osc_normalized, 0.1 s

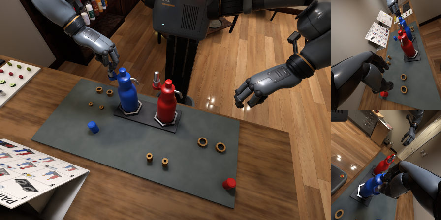R 512 -169 291, -1 1 -100, 1 100 1, 10, tips 17 35 123, 25 62 124, 6 60 124, -13 42 56. L 538 319 308, 0 0 -100, -51 86 0, 38, tips 17 -20 123, 26 -74 125, 6 -74 125, -13 -40 67. Base. Camera 910 147 704, -54 -13 -83, -28 96 4

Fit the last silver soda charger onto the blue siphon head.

[0.000, 0.000, 0.000, 0.000, 0.000, 0.000, 1.00, -0.005, -0.032, 0.010, 0.000, 0.010, 0.003, 0.000, 0.008, 0.003, 0.000, 0.000, 0.000, 0.000, 0.000, 0.000, 0.000, 0.000, 0.000, 0.22, 0.000, 0.000, 0.000, 0.000, 0.000, 0.000, 0.000, 0.000, 0.000, 0.000, 0.000, 0.000, 0.000, 0.000, 0.000]
